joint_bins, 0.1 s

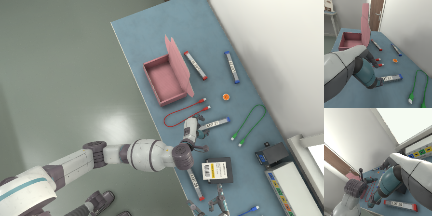R joints 11 34 9 132 72 -43 49, 568 -194 1034, 22 94 -28, 98 -21 7, 83, tips 21 -14 152, 22 125 154, 9 54 93. L joints 49 8 -37 103 -27 -93 115, 789 34 887, 64 -23 -73, -34 -94 0, 25, tips 21 -26 153, 22 -90 154, 9 -54 93. Torso joints 477. Base. Camera 475 -14 2123, 16 19 -97, 78 -62 1

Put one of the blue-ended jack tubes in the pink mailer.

128 128 128 128 128 128 128 179 128 128 128 128 128 128 128 128 128 131 128 126 119 130 134 134 54 128 128 128 128 128 128 128 128 128 128 128 128 128
